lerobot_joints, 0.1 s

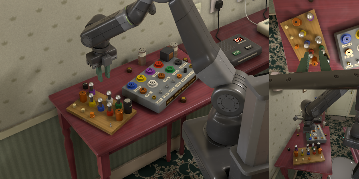R joints -52 40 85 0 56 32, 424 358 966, 0 -1 -100, 35 -94 1, 24. Torso joints 494. Camera -954 607 2025, 75 -20 -63, -28 -96 -3
{"j1.pos": -51.9, "j2.pos": 40.1, "j3.pos": 84.6, "j4.pos": -0.3, "j5.pos": 55.7, "j6.pos": 31.6, "grip.pos": 21, "t1.pos": 494.2}

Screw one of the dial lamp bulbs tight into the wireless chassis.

{"j1.pos": -55.3, "j2.pos": 44.9, "j3.pos": 79.5, "j4.pos": 0.0, "j5.pos": 55.4, "j6.pos": 31.3, "grip.pos": 21, "t1.pos": 494.1}
